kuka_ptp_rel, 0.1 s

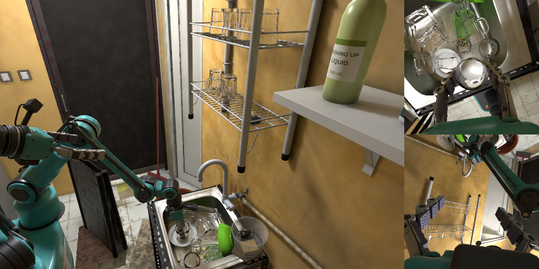R joints 48 -45 57 60 80 96, 308 -159 1467, 75 44 -50, -50 86 1, 116. L joints -22 48 143 -1 80 6, 588 -48 887, 16 -5 -99, -28 -96 0, 62. Torso joints 219. Camera 366 -763 1792, 36 80 -48, 92 -40 1

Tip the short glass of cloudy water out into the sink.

L: PTP_REL {A1 -0.17, A2 0.52, A3 -1.19, A4 0.56, A5 1.17, A6 6.22}
L: GRIP(52.4)
